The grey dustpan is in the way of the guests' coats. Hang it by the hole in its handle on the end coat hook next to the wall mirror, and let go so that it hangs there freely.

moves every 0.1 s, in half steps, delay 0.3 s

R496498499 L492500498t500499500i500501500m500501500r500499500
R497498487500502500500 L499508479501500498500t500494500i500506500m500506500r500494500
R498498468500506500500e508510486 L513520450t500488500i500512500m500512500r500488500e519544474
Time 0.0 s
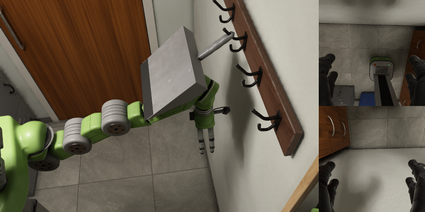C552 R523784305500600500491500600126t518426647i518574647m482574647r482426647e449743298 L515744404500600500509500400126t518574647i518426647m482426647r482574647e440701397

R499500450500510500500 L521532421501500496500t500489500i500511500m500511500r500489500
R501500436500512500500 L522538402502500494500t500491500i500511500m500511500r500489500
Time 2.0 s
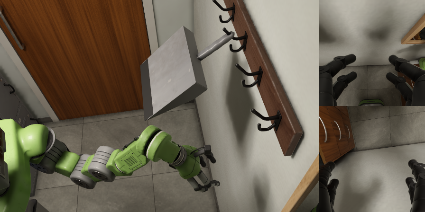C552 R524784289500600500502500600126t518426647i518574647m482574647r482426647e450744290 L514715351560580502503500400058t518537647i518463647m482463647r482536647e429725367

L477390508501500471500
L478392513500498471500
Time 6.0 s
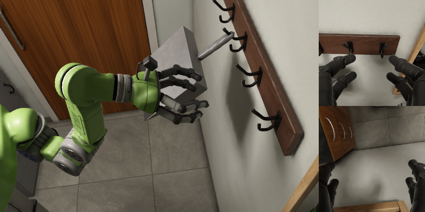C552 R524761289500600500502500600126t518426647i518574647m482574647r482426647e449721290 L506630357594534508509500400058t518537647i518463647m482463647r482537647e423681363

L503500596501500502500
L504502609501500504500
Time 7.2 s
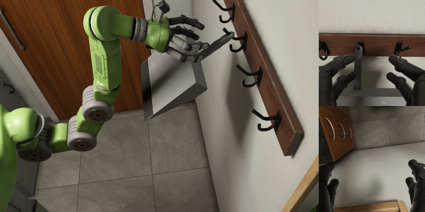C552 R523760290500600500502500600126t518426647i518574647m482574647r482426647e449721290 L512635409592538508508501400058t518537647i518463647m482463647r482537647e429683398

L497502510500500500500
hold
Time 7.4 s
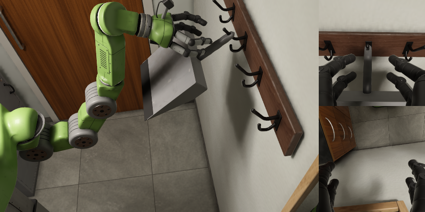C552 R524760290500600500502500600126t518426647i518574647m482574647r482426647e449721290 L514637415592539508509501400058t518537647i518463647m482463647r482537647e430685403

hold
hold
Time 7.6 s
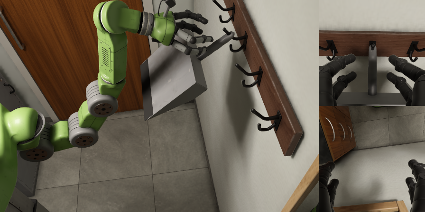C552 R524760290500600500502500600126t518426647i518574647m482574647r482426647e449721290 L515638418592538508509501400058t518537647i518463647m482463647r482537647e431686406

L498498499
L500500500t500497500i500502500m500502500r500498500
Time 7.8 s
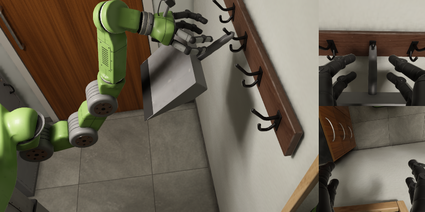C552 R523760290500600500502500600126t518426647i518574647m482574647r482426647e449721290 L514638417592539508508501400058t518537647i518463647m482463647r482537647e431686406

L510514501t500495500i500505500m500505500r500495500
L525532500498500499500t500495500
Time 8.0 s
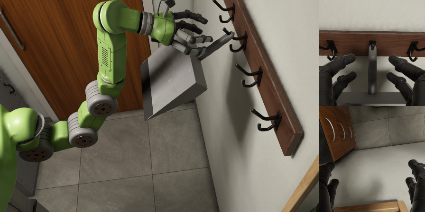C552 R523760290500600500502500600126t518426647i518574647m482574647r482426647e449721290 L514638417592539508508501400058t518537647i518463647m482463647r482537647e431686406

L533540501t500495500i500505500m500505500r500495500
L532538502498498499500t500494500i500505500m500505500r500495500
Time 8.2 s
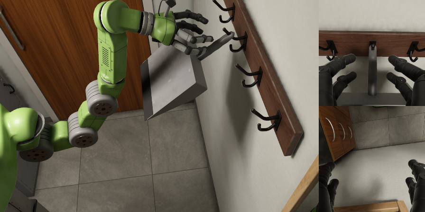C552 R524760290500600500502500600126t518426647i518574647m482574647r482426647e449721290 L515638417592539508508501400056t518536647i518464647m482464647r482536647e431686406

L526532503t500494500i500505500m500505500r500495500
L518524501t500494500i500505500m500505500r500495500
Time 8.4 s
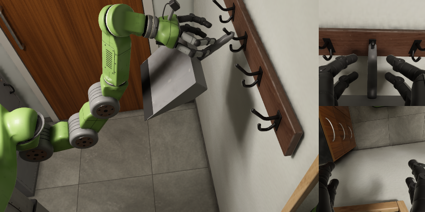C552 R523760290500600500502500600126t518426647i518574647m482574647r482426647e449721290 L518642417592539508509500400049t518532647i518467647m482467647r482533647e432688406

L508512500t500494500i500505500m500505500r500495500
L502508499t500494500i500505500m500505500r500495500
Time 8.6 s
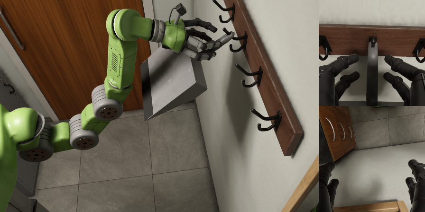C552 R524760290500600500502500600126t518426647i518574647m482574647r482426647e449721290 L522646418592539508509500400043t518529647i518470647m482470647r482530647e434691406

L500504500t500494500i500505500m500505500r500495500
Lt500494500i500505500m500505500r500495500
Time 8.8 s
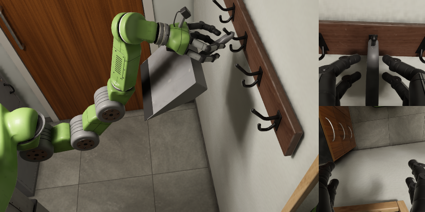C552 R524760290500600500502500600126t518426647i518574647m482574647r482426647e449721290 L524648418592539508509500400036t518525647i518473647m482473647r482527647e435694406

Lt500494500i500505500m500505500r500495500
Lt500499500i500505500m500505500r500495500
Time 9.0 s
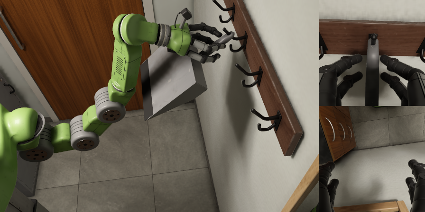C552 R523760290500600500502500600126t518426647i518574647m482574647r482426647e449721290 L525649418592539508509500400029t518521647i518476647m482476647r482524647e435695406

Lt500501499i500505500m500505500r500495500
Li500501500m500502500r500495500
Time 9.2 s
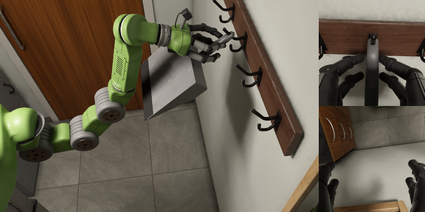C552 R523760290500600500502500600126t518426647i518574647m482574647r482426647e449721290 L525649418592539508509500400023t518518647i518479647m482479647r482521647e436695406

Lm500499500r500495500
Lr500498500
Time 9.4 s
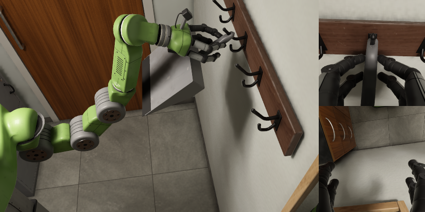C552 R524760290500600500502500600126t518426647i518574647m482574647r482426647e449721290 L525649418592539508509500400020t518517647i518481647m482481647r482518647e436695406

Lt500488496i500516494m500516494r500485494
Lt500480492i500529487m500529487r500474487
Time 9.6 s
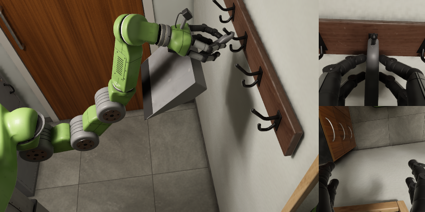C552 R524760290500600500502500600126t518426647i518574647m482574647r482426647e449720290 L525649418592539508509500400021t518519647i518482647m482483647r482516647e436695406

Lt500484493i500526488m500524489r500478489
Lt500481491i500529485m500523488r500478487
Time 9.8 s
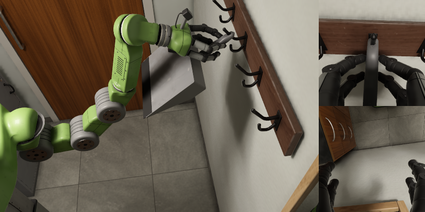C552 R524760290500600500502500600126t518426647i518574647m482574647r482426647e449720290 L525649418592539508509500400021t518518646i518482647m482482647r482514647e436695406

Lt500477489i500533482m500521488r500478486
Lt500476488i500534481r500480488
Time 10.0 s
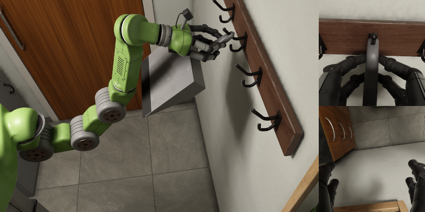C552 R524760290500600500502500600126t518426647i518574647m482574647r482426647e449721290 L525649418592538508509500400016t519516646i518484646m482490645r482509645e436695406

Lm500520489r500480488
Lt500475488i500535480r500479488
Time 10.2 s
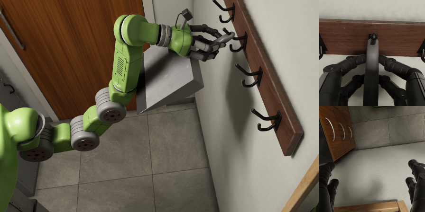C552 R524760290500600500502500600126t518426647i518574647m482574647r482426647e449720290 L525649418592538508509500400016t519516646i518485646m482493643r482505643e436695406

Lt499475487i500536479m500521488r500478487
Lt499474486i500537478
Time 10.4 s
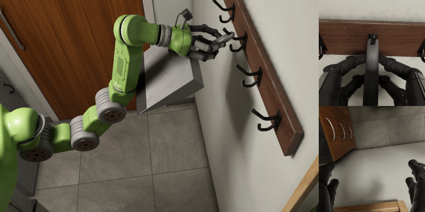C552 R524760290500600500502500600126t518426647i518574647m482574647r482426647e449720290 L525649418592538508509500400015t519516645i518485646m482494643r482505643e436695406

L494498498i500538477m500522487r500477486
L493496496t500473486m500523487
Lt500473485i500539476m500524486r500476485
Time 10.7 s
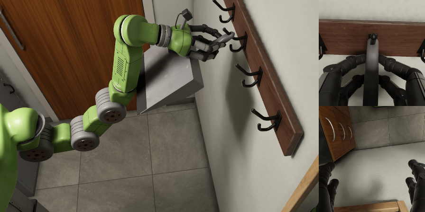C552 R524760290500600500502500600126t518426647i518574647m482574647r482426647e449720290 L525649418592538508509500400015t519516645i518485646m482494643r482505643e436696406

Lt500470483i500543472m500527483r500473482
Lt500469482i500544470m500528482r500471481
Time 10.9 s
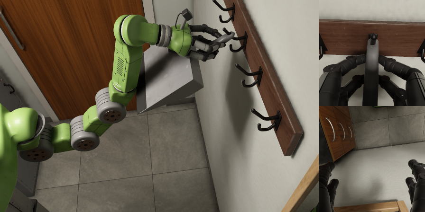C552 R524760290500600500502500600126t518426647i518574647m482574647r482426647e449720290 L525649418592538508509500400015t518516645i518485645m482494643r482505643e436696406

Lt500470482i500543471m500533476r500468476
L492496498500500500500
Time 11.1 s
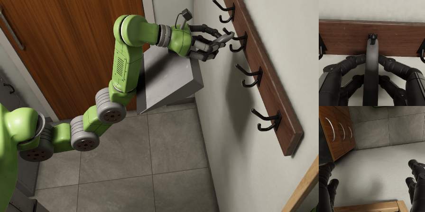C552 R524760290500600500502500600126t518426647i518574647m482574647r482426647e449720290 L525649418592538508509499400015t519516645i518485645m482494643r482505643e436695406

L490492499502500499500
L486488498503498497500
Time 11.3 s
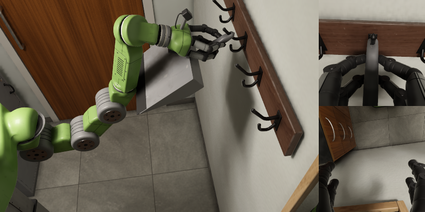C552 R524760290500600500502500600126t518426647i518574647m482574647r482426647e449720290 L525649418592538508509499400015t519515645i518485645m482494643r482504643e436695406

L482484497
L480480497502498499500
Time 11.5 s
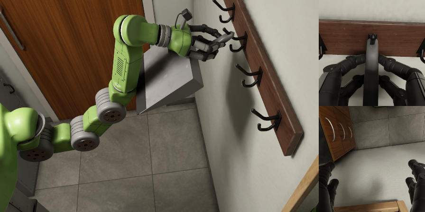C552 R524760290500600500502500600126t518426647i518574647m482574647r482426647e449720290 L525649418592537508509499400015t519515645i518484645m482494643r482504643e436696406

L476474498
L474472497
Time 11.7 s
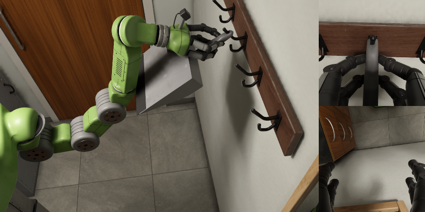C552 R524760290500600500502500600126t518426647i518574647m482574647r482426647e449720290 L524648418593535509510500400015t519515645i518484645m482494643r482504643e436696405

L472470497
L479470492499500502500
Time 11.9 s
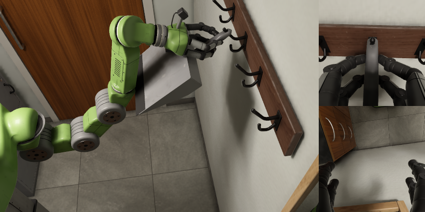C552 R524761290500600500502500600126t518426647i518574647m482574647r482426647e449720290 L523646417593534510510501401015t519515645i518484645m482494643r482504643e435696405

L491468479500500500500
L501472457
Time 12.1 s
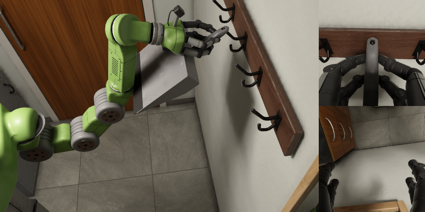C552 R524760290500600500502500600126t518426647i518574647m482574647r482426647e449720290 L521643417594534510511501401015t519515645i518484645m482494643r482504643e434694405

L506480431499500502500
L506490408499500504500
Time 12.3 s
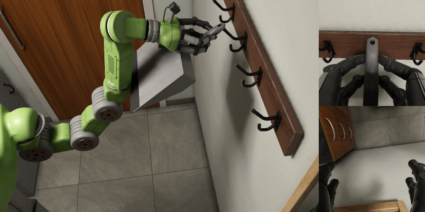C552 R523760290500600500502500600126t518426647i518574647m482574647r482426647e449720290 L518640417594533510511501401015t519515645i518484645m482494643r482504643e434692405

L506496394498498506500
L503494387
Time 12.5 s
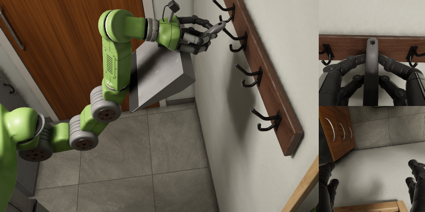C552 R523760290500600500502500600126t518426647i518574647m482574647r482426647e449720290 L519638413594533510511501401015t519515645i518484645m482494643r482504643e433689402

L503496387498500506500
L503496387498500506500
